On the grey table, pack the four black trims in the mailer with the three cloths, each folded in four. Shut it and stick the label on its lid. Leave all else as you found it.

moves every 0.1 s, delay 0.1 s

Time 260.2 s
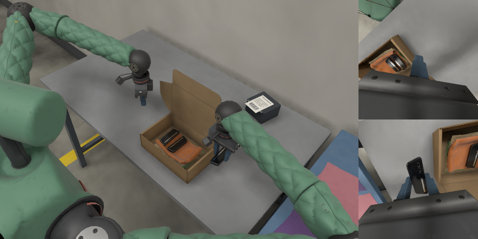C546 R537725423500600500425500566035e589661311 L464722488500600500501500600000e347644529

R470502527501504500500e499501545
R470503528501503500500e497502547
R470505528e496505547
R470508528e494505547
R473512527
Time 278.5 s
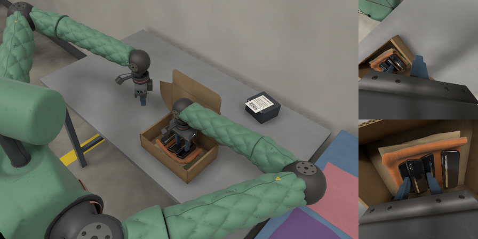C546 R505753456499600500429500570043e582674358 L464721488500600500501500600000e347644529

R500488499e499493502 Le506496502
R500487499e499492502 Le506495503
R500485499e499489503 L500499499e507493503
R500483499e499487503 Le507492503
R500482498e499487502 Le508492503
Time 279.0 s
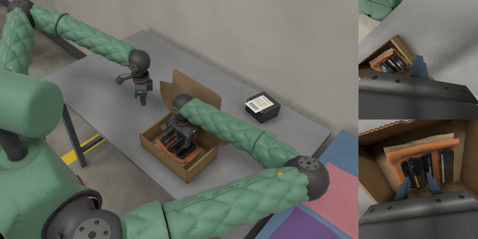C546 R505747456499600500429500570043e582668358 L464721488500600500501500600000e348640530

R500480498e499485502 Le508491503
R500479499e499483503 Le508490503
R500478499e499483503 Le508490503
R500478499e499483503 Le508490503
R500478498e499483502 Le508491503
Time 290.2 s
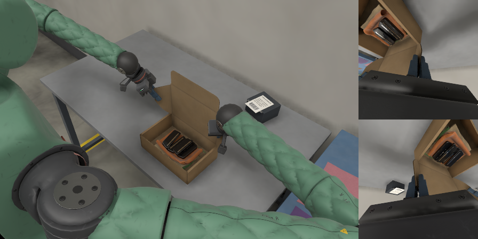C546 R540714436501589545400500501005e588640297 L481719494555583501498500600006e338631531

R497499500500507500500 L501498496500494498500
L500499497500497499500
R498499499
hold
hold
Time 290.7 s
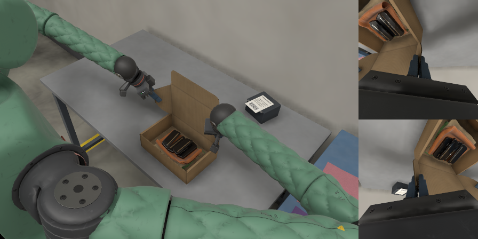C546 R538714437505589545401500512005e588641300 L481719493557582507488500599006e338634531

R498499498500502500500 L500498497501497499500
R496499497500505500500 L500498495501495498500
R494499497500509500500 L501498494501493497500
R493499498500511500500 L501498493501490497500
R493499499500511500500 L501499493501489497500
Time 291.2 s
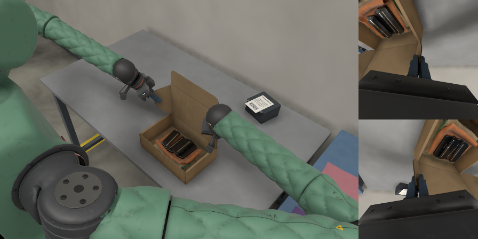C546 R536714436510589544403500523005e588643301 L482719491559579514477499597006e339638531

R494498500500512500500 L502499493501489496500
R495498500500512500500 L501499494501489496500
R494499501500511499500 L501499494501489497500
R495499502500511499500e501503518 L502499494501489497500
R495498502500511500500 L502499494502489496500
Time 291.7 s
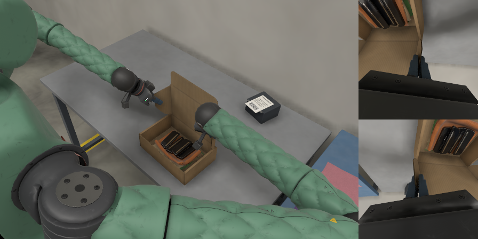C546 R533714437520589541410500543005e588646308 L483719488560575528457500590005e343645531

R495498502500511500500 L502500494502489496500e518511502
R495499502500511500500 L502500494502489497500
R496498502500511500500 L503499494503489497500
R496498502500511500500 L502499495503489497500
R496499502500511500500 L502499495502489497500
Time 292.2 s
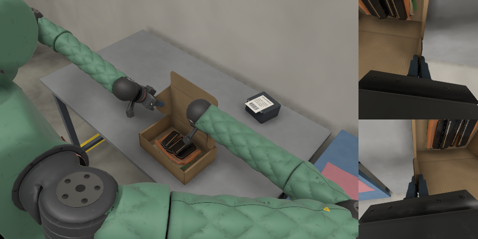C546 R531714438526589537419500559005e588648314 L484719486557570542441500581005e350650531

R495499503500511499500 L503499495503489497500
R495499503500511499500 L503500495503489497500
R496498503500511500500 L503499495503489497500
R497498502500509500500e498502515 L502499496503492498500e521509499
R498498501500506500500 L502499496502494498500e516505500
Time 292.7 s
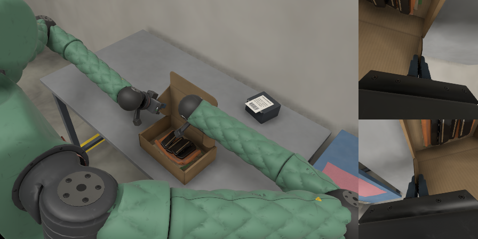C546 R529714440534589530434500575005e587652324 L486719484551564557425500567005e363659531

R499498500500503500500
L500499498501499500500
hold
hold
R499499500500500500497 L499499499500500500497
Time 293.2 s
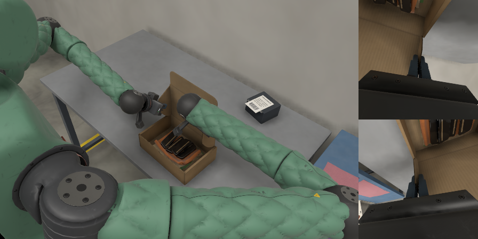C546 R529714440535589529436500577005e587652325 L486719483550563559423500564005e365660530

hold
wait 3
R499499499500500500505 L500498498500501500505
hold
hold
hold
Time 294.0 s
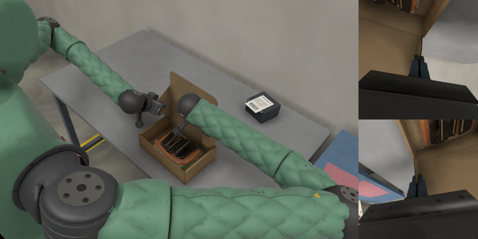C546 R529714440535589529436500577003e587652325 L486719484550563559423500564003e365660530

hold
R497500498501500498500 L499499497501500499500
R496501496503500497500 L498501495503500497500
R494502495505499495500 L497502494505501496500
R493503494505499494500 L496503493506501495500
R492504493506499493500 L496504493506501494500
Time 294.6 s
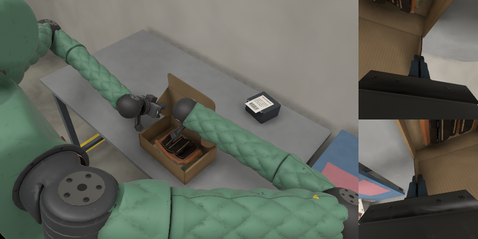C546 R528715438541585534436499577003e586654325 L485720482553556563423501564003e364663529

R493504493506499493500 L496504493506501494500
R493505494506499493500 L495504494506501494500
R493505495506499493500e498507502 L495505494506501494500e501508497
R493505494506499494500 L496505494506501494500e503508497
R493505494506500494500 L496505494506501494500e502509497
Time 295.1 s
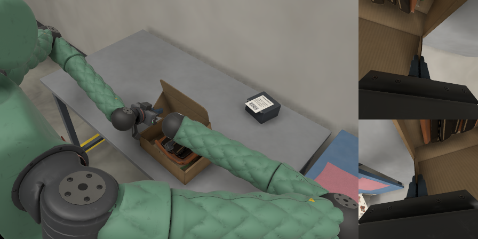C546 R525718435550574544436498577003e585659324 L482723480559542569424503564003e364669528

R493506495506500493500 L496505494507500494500
R493506495506499493500 L496505494507500494500
R494506494506499493500 L496506494507501494500
R494506495506499494500 L496506494506501494500
R494507495505499494500e497509503 L496506495506501494500
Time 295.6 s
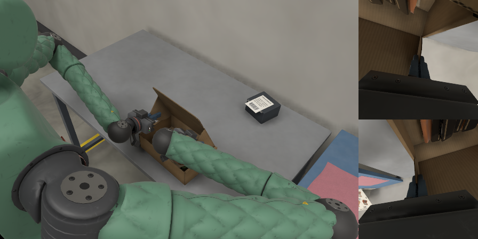C546 R522721433559562552436497577003e584665324 L480726478563526573424505565003e364676525

R494507495505499494500e497508504 L496506495506501494500
R495505496504500495500e498507503 L497505495505501495500
R496503497503500497500 L498503496504500497500
R497502499
R498500499500499499500 L500500498501501500500
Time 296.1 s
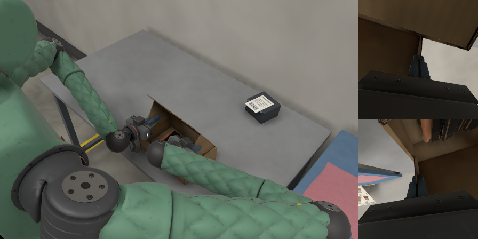C546 R520724431563553556436496576003e582669325 L479728476565515575424506565003e364680524

hold
hold
R498499500500499500513
hold
hold
hold
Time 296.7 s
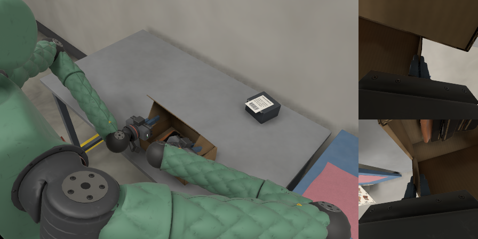C546 R520724431563553557435496576016e582669325 L479728476566515574425506565003e364679524

hold
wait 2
L500500500 B499500500
L502500501 B497500500
L503499503 B495500500
L504499504e505495502 B494500500
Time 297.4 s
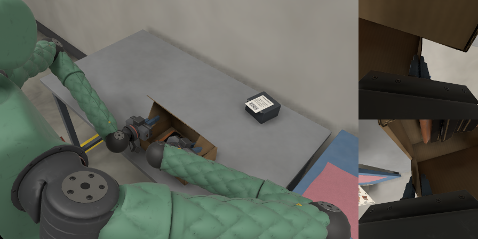C546 R520724431563553557435496576016e582669325 L479729476566514574425506566003e364679523

L505499505 B492500500
L507499506 B490500500
L507500507 B489500500
R499499499 L508499508 B488500500
L509499509e508496501 B487500500
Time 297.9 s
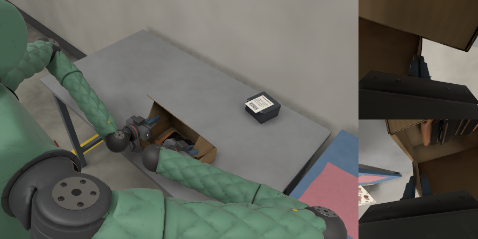C546 R516724427563553557435496576016e578669320 L479729476566515574425506566003e360677520

L510499509e508495502 B485500500
L510499509e507497501 B485500500
L510499510e507497501 B485500500
L511499510 B484500500
L511499511 B483500500
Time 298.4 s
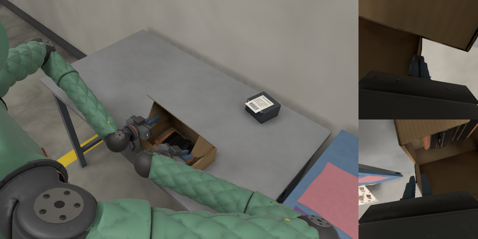C546 R510724421563553557435496576016e572669315 L479728477566515574425506566003e357675515

L511499510 B484500500
L510499509e508497501 B485500500
L511499510e509497501 B485500500
L510499510e508497501 B485500500
L509499509 B486500500
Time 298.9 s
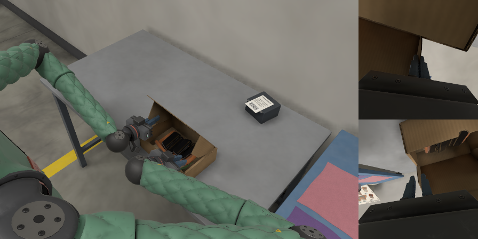C546 R504724415563553557435496576016e566669309 L479729476566515574425506566003e353673510

L508499508 B487500500
L507499507 B489500500
L506499506 B490500500
L505499505 B492500500
L504499504 B494500500
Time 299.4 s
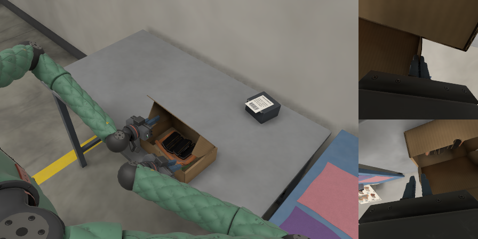C546 R499724410563553557435496576016e561669304 L479729476566515574425506566003e350673506

L503499503 B495500500
L502499502 B496500500
Le506498500
hold
hold
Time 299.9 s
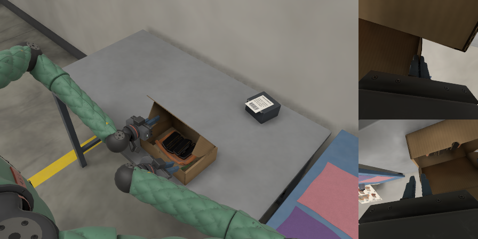C546 R498724409563553557435496576016e560669303 L479729476566515574425505566003e350672505

hold
hold
R499494499499497499500 L499498499
R499490500497494497500
R498486501496490495500
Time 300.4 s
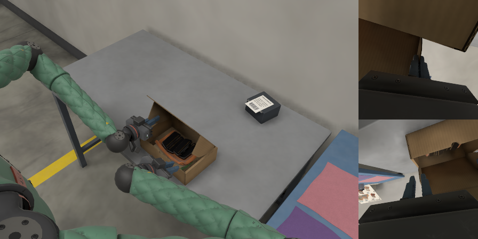C546 R498723409562553558432498574016e561667303 L479729476566515574425505566003e350672505

R498481502495487494500e507474497
R498480501494487494500e508471496
R499480502494486493503e507471494
R499482502494486493500e507472492
R499482502494486493500e506471493
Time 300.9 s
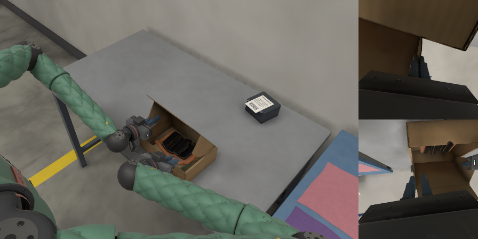C546 R497713411553553567417514555016e565652300 L479729476566515574425505566003e350672505

R499482502494486494500e505471491
R500482502494486494500e505470489
R500482502495486494500e504470489
R499483501495487494500
R500482501494486493500
